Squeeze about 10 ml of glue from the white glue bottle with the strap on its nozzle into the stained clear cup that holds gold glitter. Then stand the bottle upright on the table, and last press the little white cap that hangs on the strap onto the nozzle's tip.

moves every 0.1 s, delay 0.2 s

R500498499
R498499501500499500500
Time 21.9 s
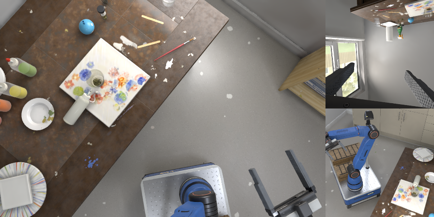C584 R578692230460507591409481462128

R496500506500496500500
R492502513499492499500
R488503521498488499496
R484505527497484498500
R481506531497482498500
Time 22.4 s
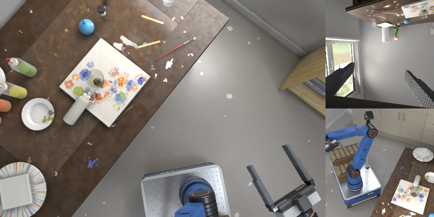C584 R574693236451509587414481453128

R479507534497482497500
R477507535497482497500
R475508536497482495495
R473509538498483494500
R469510539499484493497
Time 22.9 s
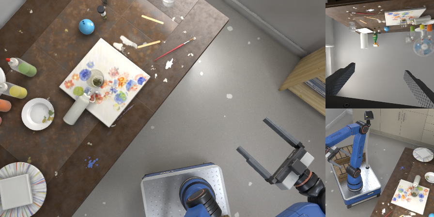C584 R565697252428516568430481431119

R466512539500484492500
R464513538501484491500
R462513537501485491500
R460513535502486490494
R458515532503487490500
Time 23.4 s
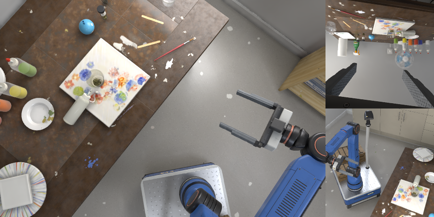C584 R548704273415529544452489413116

R457516530504487490497
R455516527505487490500
R453517525506488490497
R452517522506488490500
R451518519506488490497
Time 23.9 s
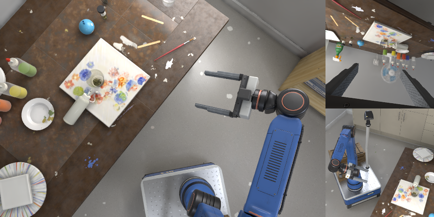C584 R524714291413544523475502403104

R450519515507488490500
R448519512507488490497
R448519509507487491500
R448520506507487492497
R448520503508487492500
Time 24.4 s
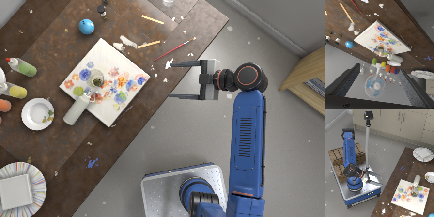C584 R500724299418557511497514401098

R447519500508488492500
R447519497508488492500
R448520494508487493495
R448520493507487494500
R449519490507487494500
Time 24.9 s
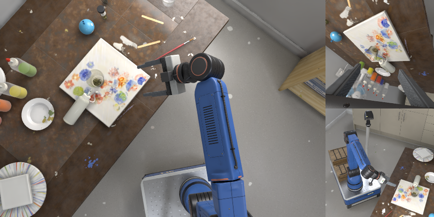C584 R473735300427568501522526406090

R449519488508487494500
R450519486508488494495
R450519485508488495500
R450519483507487496500
R451519481507487496500
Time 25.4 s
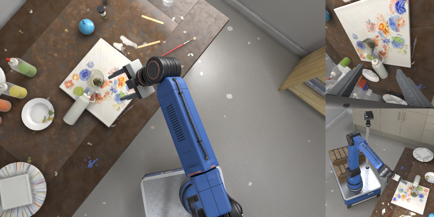C584 R447746295436576495547533418085

R451519480507487496495
R452518479507487496500
R454517479507488497500
R457517479507489497500
R463513481506490498500
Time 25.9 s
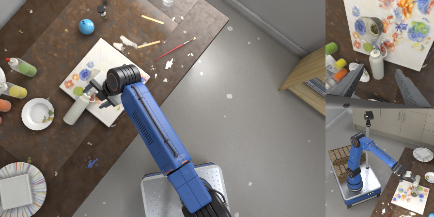C584 R421757286444582490567538436080

R474509487504493498500
R485504492502496499497
R494500496501498500497
R499499498500500501497
R501498500
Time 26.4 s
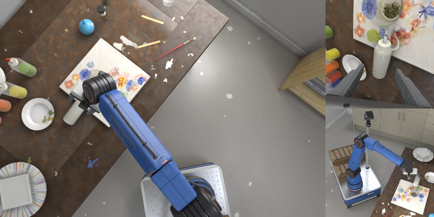C584 R406763279449585490576540449080

hold
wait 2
R501498499
hold
R501497499
R501496498
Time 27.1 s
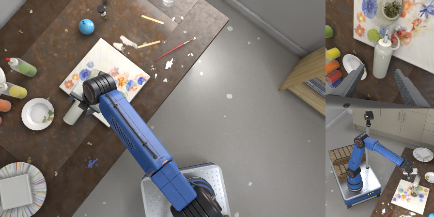C584 R406763279448585490576540448077

hold
hold
hold
R499503500500499500500
R497509500
R493517500500499500500
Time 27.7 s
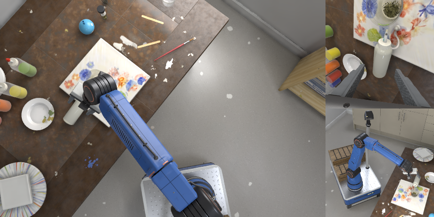C584 R407763279448585490576540449077

R491521499500499500497
R489523499
R489521498
R489519497
R489517497500500500497
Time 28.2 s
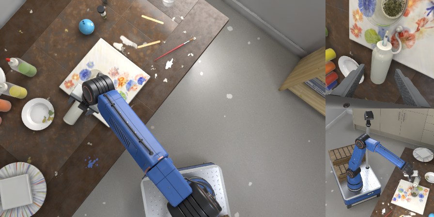C584 R402773279448585488577540450074

R491514497
R493510497500500500497
R497504498
R499500499
hold
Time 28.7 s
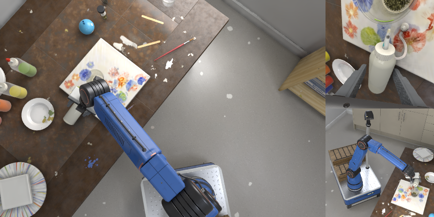C584 R397781278449585488577540450068

R501498499500500500497
R501498499500500500496
R500498500500500500497
hold
R500498499500500500497
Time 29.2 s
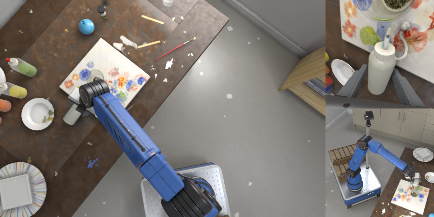C584 R397782278449585488577539450064

hold
R501498499501500500497
hold
R501497500500500500497
R500498500
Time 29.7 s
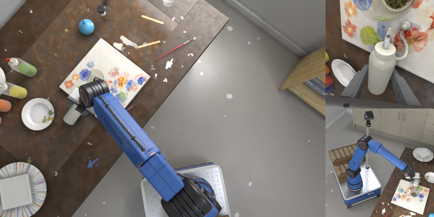C584 R397782278449585489577540450056

R500498499500500500497
hold
hold
hold
R500493499498500502500
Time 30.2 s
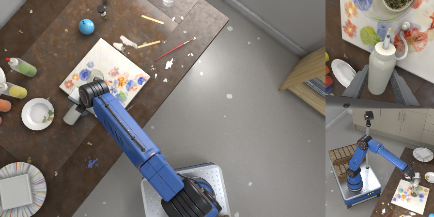C584 R397782278449585488577540450053

R500486499496500503500
R500476499493500506500
R500468498490500508500
R501465499488500510500
R502466501486500511500
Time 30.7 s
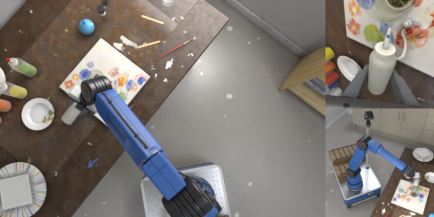C584 R397774278442579481574540446053

R504471504485499512500
R505475507485499512500
R506479508485500512500
R507481508485500512500
R508483509485500512500
